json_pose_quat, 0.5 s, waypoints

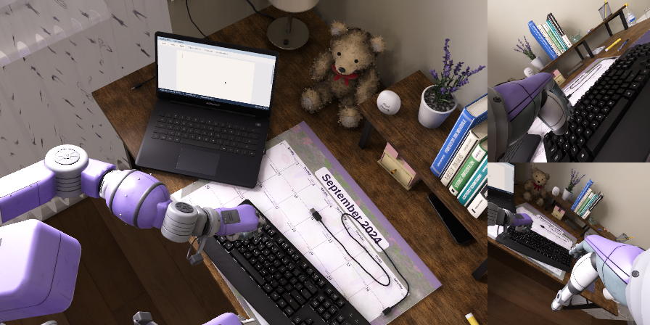R 451 -291 1060, 0 0 -100, 100 0 0, 96, tips 15 -12 123, 21 106 124, 4 106 125, -13 107 122. L 684 -72 826, 36 -12 -93, -88 28 -38, 0, tips 21 -44 80, 17 -48 125, 6 -44 74, -10 -40 66. Camera 314 -530 2193, 29 40 -87, 83 -55 2
{"right": {"position": [0.451, -0.291, 1.060], "rotation": [0.000, -0.707, -0.707, 0.000], "gripper": 0.096, "thumb": [0.015, -0.012, 0.123], "index": [0.021, 0.106, 0.124], "middle": [0.004, 0.106, 0.125], "ring": [-0.013, 0.107, 0.122]}, "left": {"position": [0.684, -0.072, 0.826], "rotation": [0.111, -0.578, 0.793, -0.156], "gripper": 0.000, "thumb": [0.021, -0.044, 0.080], "index": [0.017, -0.048, 0.125], "middle": [0.006, -0.044, 0.074], "ring": [-0.010, -0.040, 0.066]}}

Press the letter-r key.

{"right": {"position": [0.451, -0.290, 1.060]}, "left": {"position": [0.686, -0.068, 0.791], "thumb": [0.022, -0.045, 0.080], "middle": [0.006, -0.043, 0.075]}}
